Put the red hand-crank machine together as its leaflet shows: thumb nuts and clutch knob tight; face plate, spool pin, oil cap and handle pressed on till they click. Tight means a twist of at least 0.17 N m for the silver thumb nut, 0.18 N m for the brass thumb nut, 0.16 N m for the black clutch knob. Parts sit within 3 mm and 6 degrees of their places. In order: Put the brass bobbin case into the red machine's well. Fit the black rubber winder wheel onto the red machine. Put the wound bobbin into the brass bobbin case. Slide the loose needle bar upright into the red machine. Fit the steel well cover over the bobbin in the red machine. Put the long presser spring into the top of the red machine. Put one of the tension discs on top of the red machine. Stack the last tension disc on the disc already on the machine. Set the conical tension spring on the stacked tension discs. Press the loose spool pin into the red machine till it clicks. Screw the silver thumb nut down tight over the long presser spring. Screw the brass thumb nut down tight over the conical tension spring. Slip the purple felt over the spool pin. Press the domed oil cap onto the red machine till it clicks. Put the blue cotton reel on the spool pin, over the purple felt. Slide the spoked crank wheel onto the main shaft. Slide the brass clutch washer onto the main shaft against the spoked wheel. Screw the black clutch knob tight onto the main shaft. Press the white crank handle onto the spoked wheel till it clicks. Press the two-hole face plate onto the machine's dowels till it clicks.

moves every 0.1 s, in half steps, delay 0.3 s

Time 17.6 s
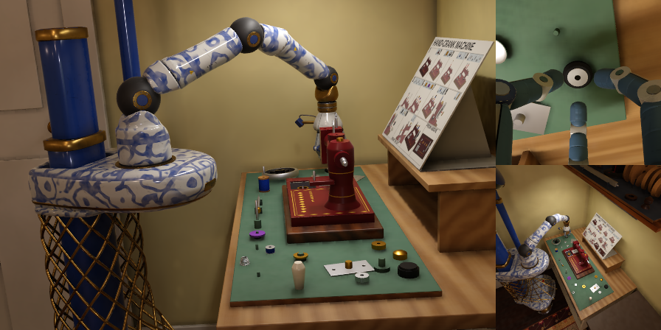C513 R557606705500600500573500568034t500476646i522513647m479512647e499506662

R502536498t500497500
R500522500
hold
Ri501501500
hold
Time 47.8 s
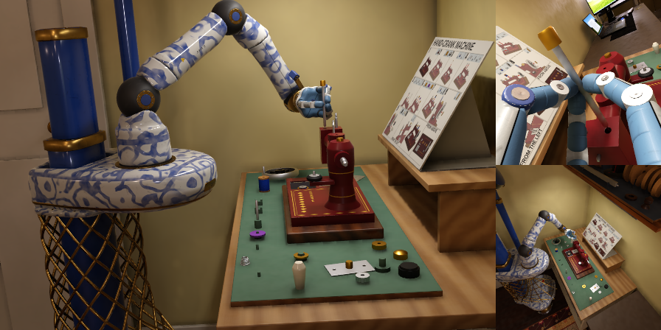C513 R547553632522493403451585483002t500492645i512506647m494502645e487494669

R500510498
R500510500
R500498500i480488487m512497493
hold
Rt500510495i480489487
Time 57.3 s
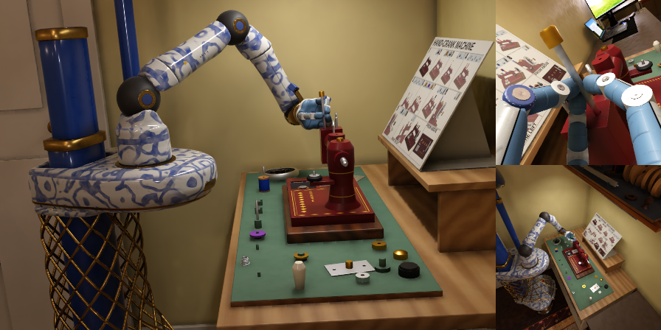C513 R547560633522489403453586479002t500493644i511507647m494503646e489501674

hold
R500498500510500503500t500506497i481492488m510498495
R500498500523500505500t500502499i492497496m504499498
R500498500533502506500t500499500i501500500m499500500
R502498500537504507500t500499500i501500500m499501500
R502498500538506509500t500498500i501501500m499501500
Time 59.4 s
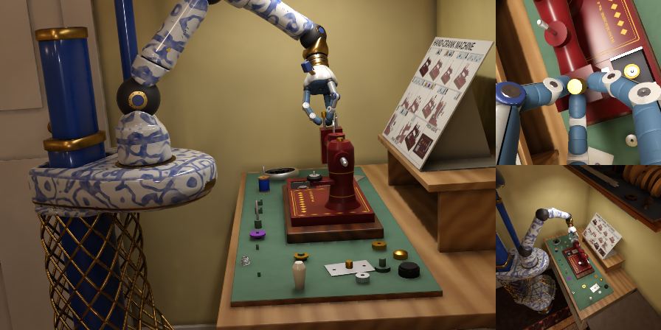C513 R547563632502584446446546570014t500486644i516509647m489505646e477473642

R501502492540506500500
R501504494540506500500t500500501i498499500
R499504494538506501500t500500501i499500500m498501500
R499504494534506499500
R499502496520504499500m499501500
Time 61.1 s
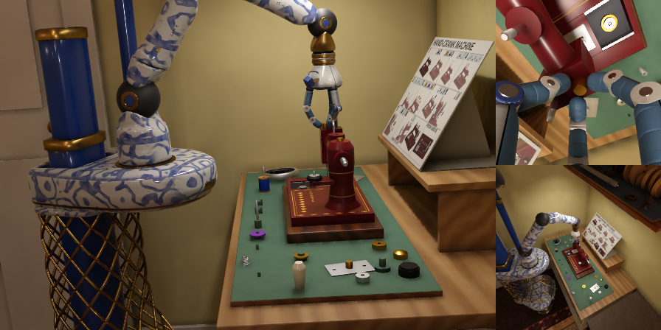C513 R547565631499600499453500588021t500482646i517509646m484509646e473470624

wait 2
R500500500
hold
R500496500
R500478500
R499460506
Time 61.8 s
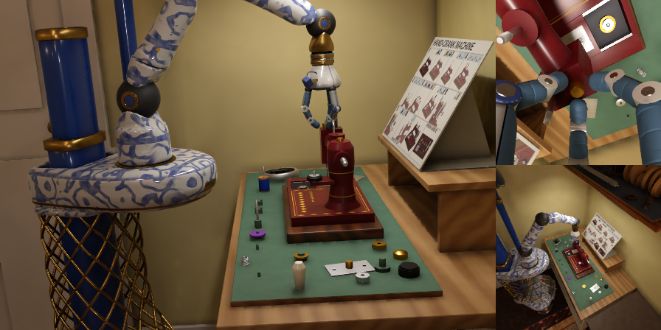C513 R546565631499600499453500588024t500480646i517510646m483510646e472470624

R494464541502508500500
R493480580500518500500
R500498599500524500500
R510512604500528500500
R527530595500528500500
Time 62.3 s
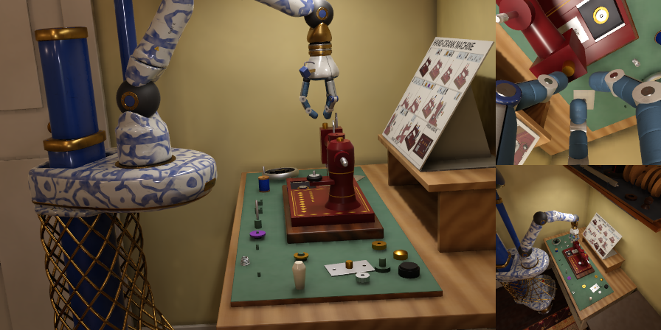C513 R545559637500600500457500590024t500480646i517510646m483510646e470468625

R541544589502528500500
R549554578502528500500
R555560565502526500500
R561564558500526500500
R562568554500526498500
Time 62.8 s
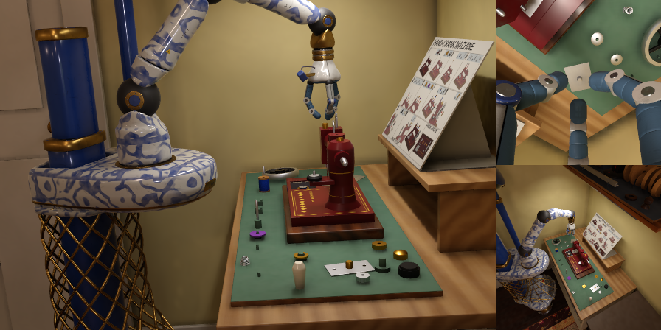C513 R551566662499600499481501598024t500480646i517510646m483510646e478473635

R557576549502526498500
R548586540502526498500
R532598524502524498500
R514600512502522498500
R504584501500516498500
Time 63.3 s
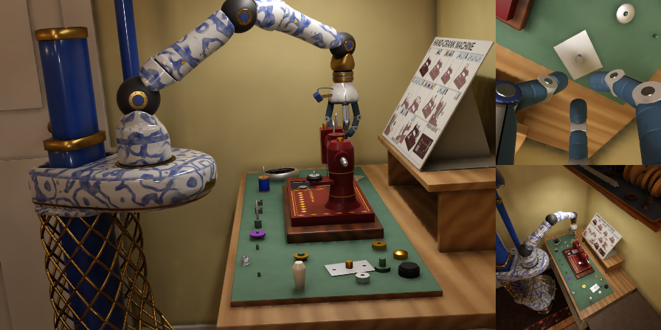C513 R566584677498600499505501600024t500480646i517510646m483510646e495492646

R502562498500510498500
R500534498
hold
hold
hold
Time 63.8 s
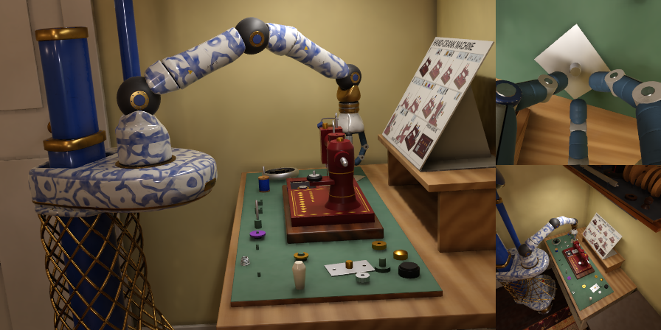C513 R569606679499600499520501598024t500480646i517510646m483510646e502507651

R499516496500510500500
R497532494500516500500
R497538496500512500500
R500534498
R500522498500502498500
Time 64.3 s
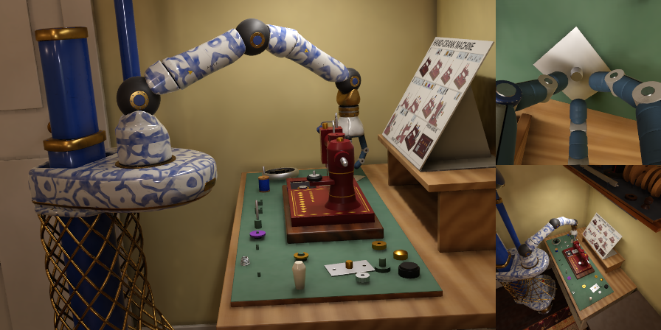C513 R569608679499600499525501597024t500480646i517510646m483510646e503508651

hold
R498502498500500500500
Rt500504499i495497498m505497498
R500502500t500507497i490494495m510494495
R500502500t500510496i488492494m513492494
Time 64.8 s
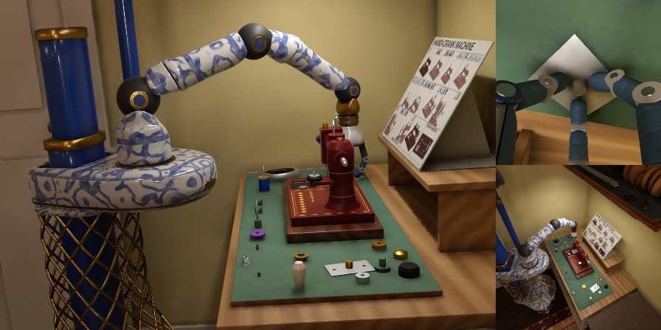C513 R569614679500600499529501596024t500480646i517510646m483510646e504510652

Ri491494495
hold
Rt500505498i493496497
hold
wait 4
Ri492497496
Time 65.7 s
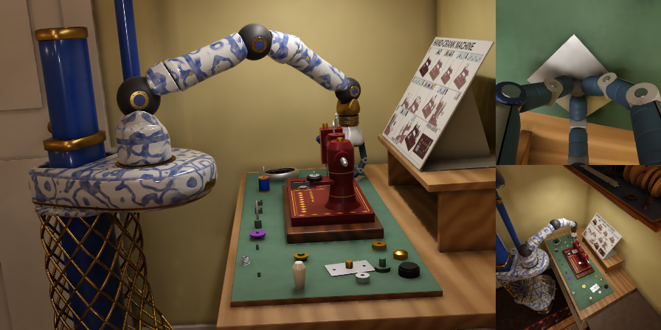C513 R569614679499600499528501596009t500486644i511506644m489506644e504511652

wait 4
Rm508496496
R500498500
R494486497
R485472492500496500500
R459460481500490500500
R433456471500486500500
R420452465500484500500
R416452459500482502500
R413454458498482502500
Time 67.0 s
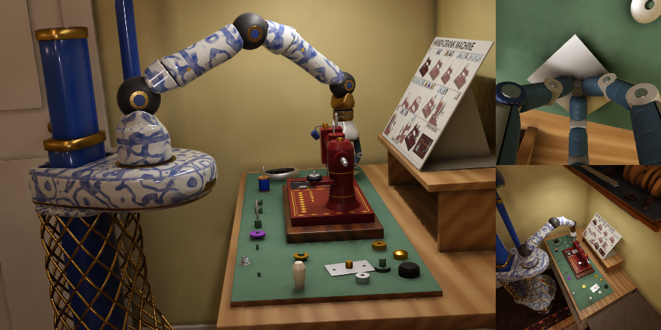C513 R563608676500600499524501597009t500486644i510506644m489506644e501504650

R415454455498480502500
R416454451500480502500
R418458447500478502500
R421462440498478502500i493496496
R430468435498476502500
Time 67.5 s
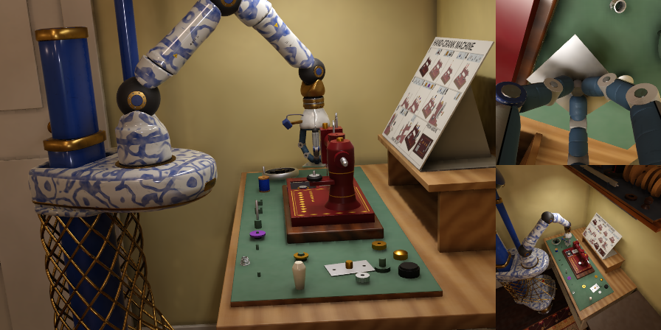C513 R541596665501600499507500600009t500486644i510506644m489506644e487481641

R455484421499476504500
R482502412501476504500
R512522410500478502500
R529538419498482500500e534524467
R528544442498488500500e539528478
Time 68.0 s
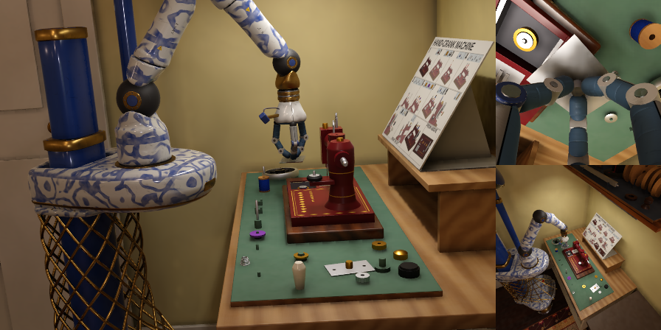C513 R524589647500600499486501599009t500486644i510506644m490506644e470468631

R519538463500492500500t500505498i494496497m506496497
R507522481t500503499
Rt500494504i507504505m494504505
R500502502t500497504i504503505m497503505
R500500502t500499503i502502504m498502504
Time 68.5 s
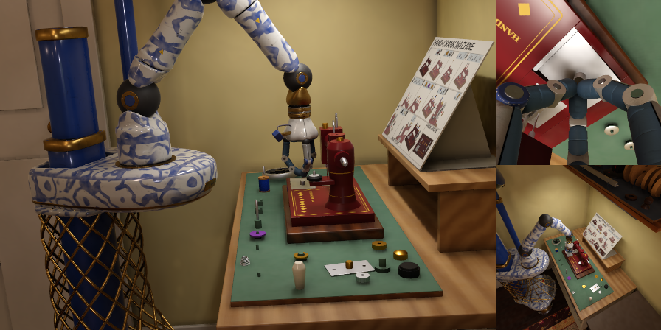C513 R530598631499600500474500597000t500490642i507503641m494503642e477473622

Rt500503501m502499501
Rt500505500i496498500m504498500
R500500500t500505500i496498500m504497500
Rt500501500i500501500m499500500
R498500500504500499500t500491500i507504500m492504500
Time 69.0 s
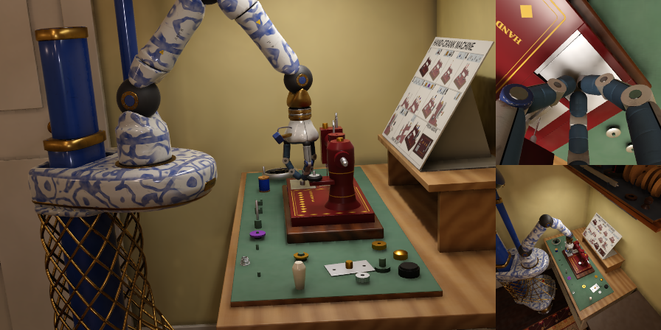C513 R530599631500600500474500597006t500489646i510506646m491505647e478474622

R498500502508500501500t500489500i509505500m490505500
R498500502512500500500m492505500
R498502502514500500500
R498500500510500499500
R498500500
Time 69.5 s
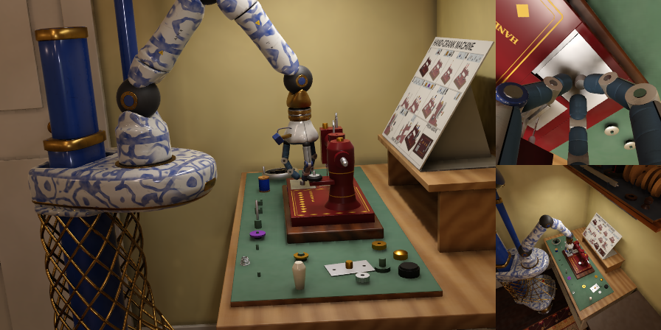C513 R530599631499600504474496596017t500483647i514508647m486508647e478474621

hold
hold
R500506500
R500512502
R500516502
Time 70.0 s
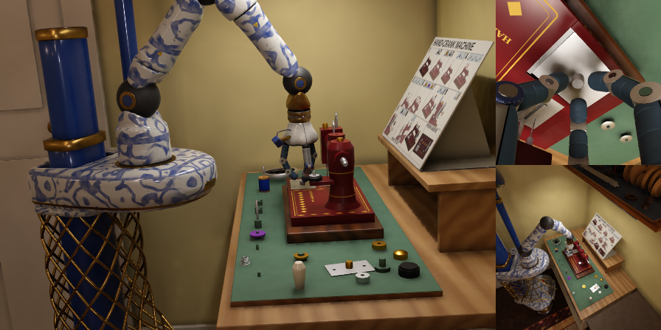C513 R529599632500600509474491596023t500481647i517510647m483510647e477474617

R502516500
hold
R500502500
hold
hold
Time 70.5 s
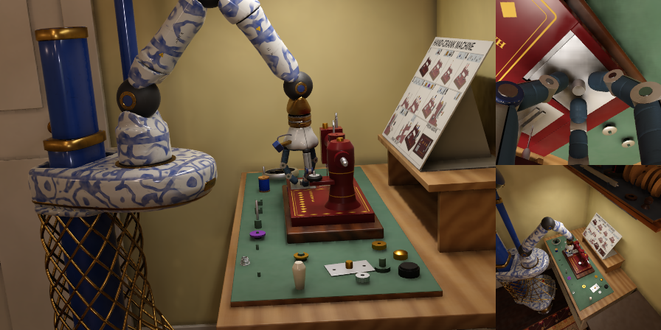C513 R529603632500600509474491596023t500481647i517510647m483510647e479476616

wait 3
Rt500505500i496497500m504497500
hold
Rt500506500i495497500m504497500
Rt500506500i495498500m505498500
Rt500506500i495498500m505498500
Rt500502499i498499499m501499499
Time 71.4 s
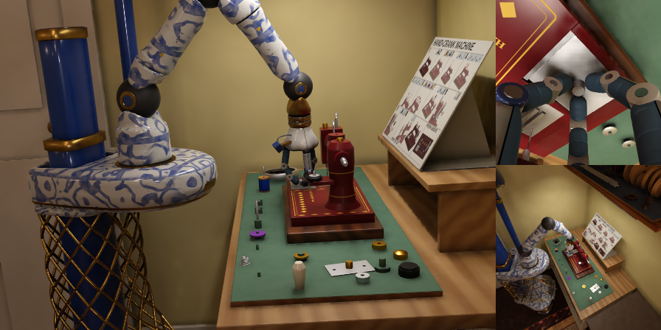C513 R529603632500600509474491596015t500485647i514507647m486508647e479476616

Rt500505497i494496496m506496496
Rt500509495i489493493m511493493
Rt500512493i486492491m514492491
Rt500511494
Rm513492492
Ri487492492
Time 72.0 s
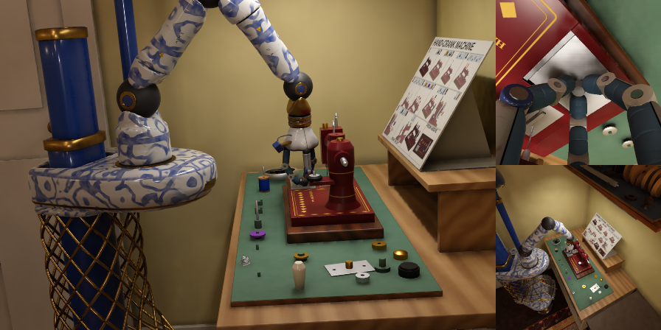C513 R529603632500600509474491596010t500488647i511506647m488507646e479476616

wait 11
R500494500
R500490500
R500488500498500500500
R500488500494500501500
R502490498486500502500
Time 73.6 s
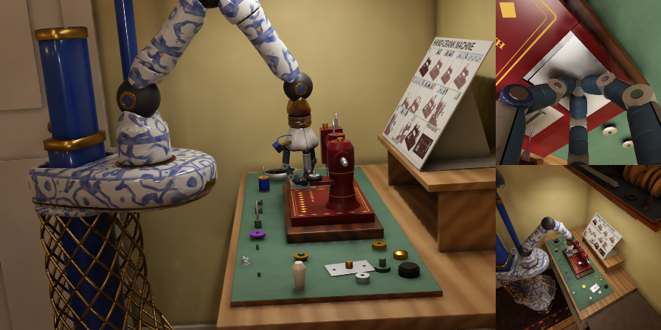C513 R529602632500600509474491596009t500488646i511506646m489506646e479476616

R502492498482500502500
R500496498486500502500
hold
R500498500
hold
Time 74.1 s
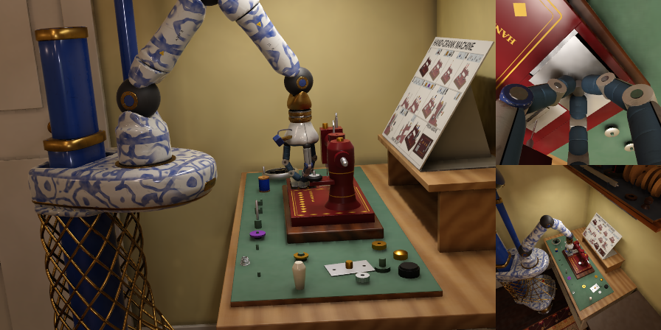C513 R530600631499600501474499597009t500488646i511506646m489506646e479475622

hold
R500502502496500501500
R501508504490500503500
R501510504
R500508502
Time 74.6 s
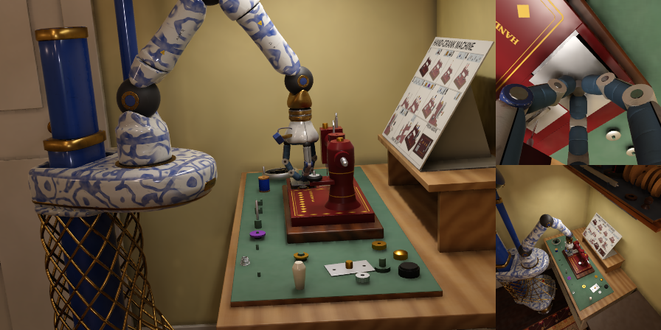C513 R530600631498600498474501597009t500488646i511506646m489506646e479474623

R498508498
R498508500
R500506500
R500498500
Ri486494493m512493494
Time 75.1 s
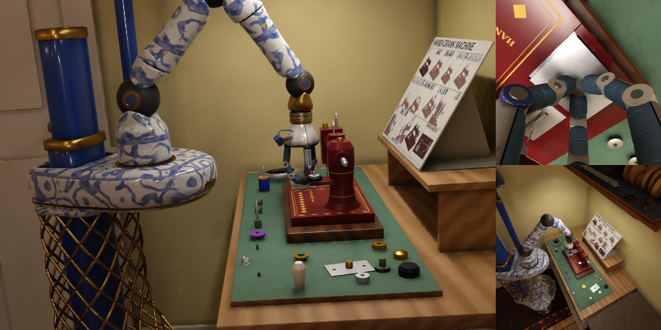C513 R530602632497600494474505596008t500488646i511506646m489506645e481476626

hold
hold
hold
hold
R500500500498500500500
R502498498496500501500
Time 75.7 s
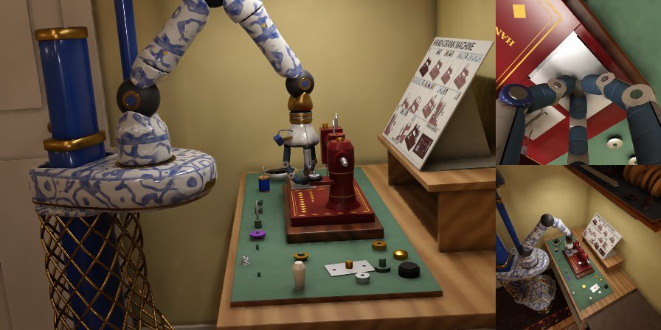C513 R529602632497600494474505596009t500488646i511506646m489506646e481476626

R502498498496502501500
R500500498496502501500i486492492
R498502500
R500504500
R500504500
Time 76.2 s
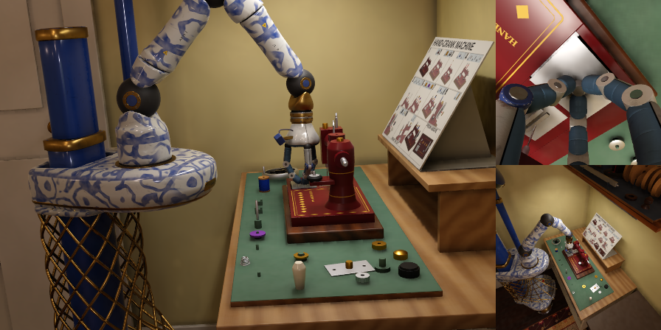C513 R530602631497600492474507596009t500488646i511506646m489506646e481476627

R500498500
hold
hold
R500500500
hold
hold
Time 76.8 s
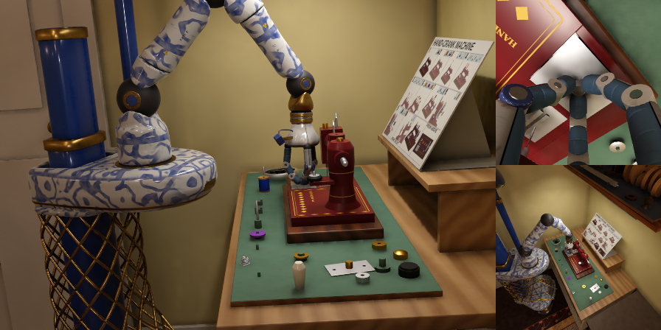C513 R530602631496600491475508596008t500488646i511506647m489506646e481476627

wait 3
Rt500509496i488494493m511494494
Rt500504498i495497497m505497497
Rt500499500i501500500m499500500
Rt500499500i501501500m499501500
Rt500498500i501501500m498501500
Rt500498500i502501500m498501500
Rt500497500i502501500m497502500
hold
Rm497502500
hold
hold
Rm500500501
hold
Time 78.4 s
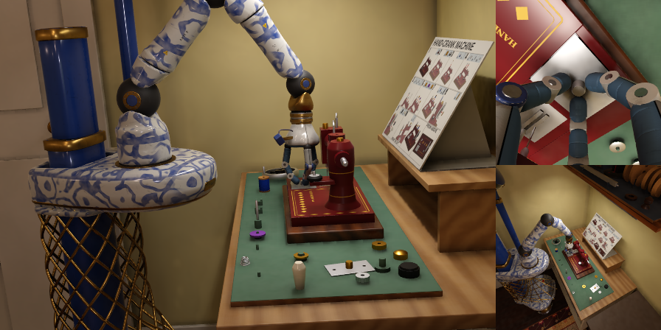C513 R530602631496600491474508596018t500483647i514508647m485509646e482476627

hold
hold
hold
hold
hold
hold
hold
hold
hold
Rm499500500
hold
hold
hold
hold
hold
hold
hold
hold
hold
Rm499501501
hold
hold
hold
hold
hold
hold
Rm498501501
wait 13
Rm498502501
hold
hold
hold
hold
hold
hold
hold
Rm498501500
hold
hold
hold
R500498500m499501501
R500482502500502500500t500497500i503502500m497503501
R501464506500504500500m497502501
R497458523502516498500m499500500
R492464542504528497500m501499500
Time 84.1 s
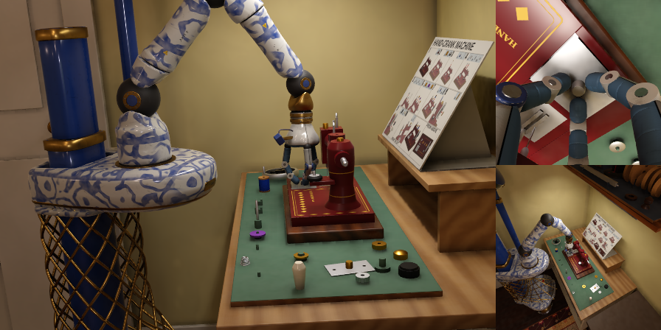C513 R530602631496600491475508596019t500483647i514508647m483509646e481476627

R488482562506532497500
R486500577506534497500
R484516587506534497500
R483522593506534497500
R483526593506532497500
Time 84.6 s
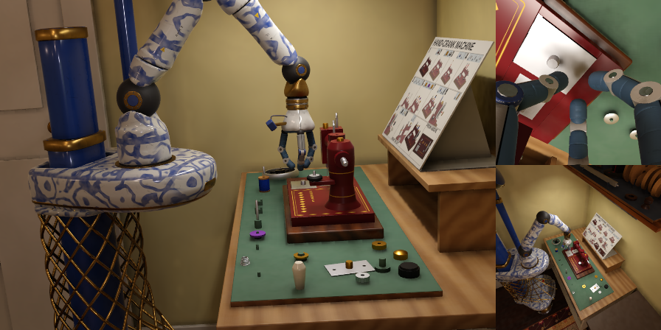C513 R528594640497600494492506599024t500480647i517510647m482510647e476471631

R484528587506530497500
R487532564504522499500
R491530540504514499500
R497518519
R499506504
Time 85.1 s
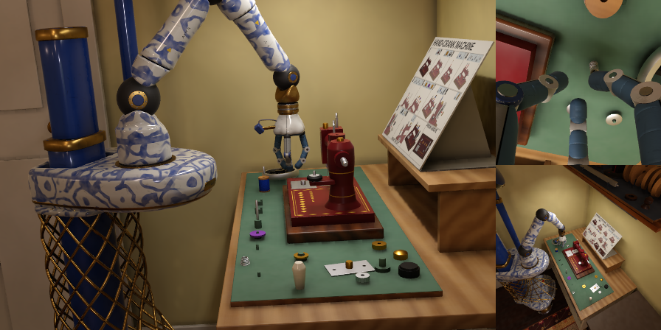C513 R524601665499600499524501597024t500480647i517510647m483510647e478474643

R500500500500500500500
hold
hold
R500516498
R502532498
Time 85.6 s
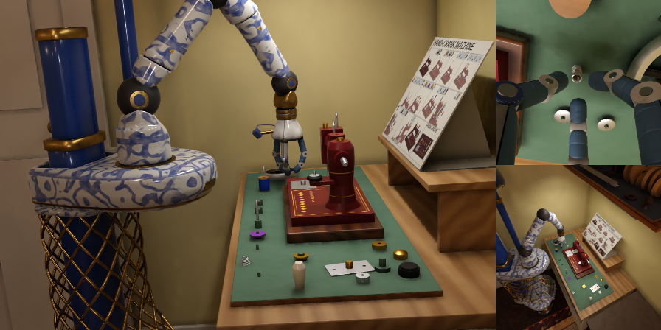C513 R523604669499600500528501596024t500480647i517510647m483510647e480476646

R502538498
R500532500
R498520500
hold
hold
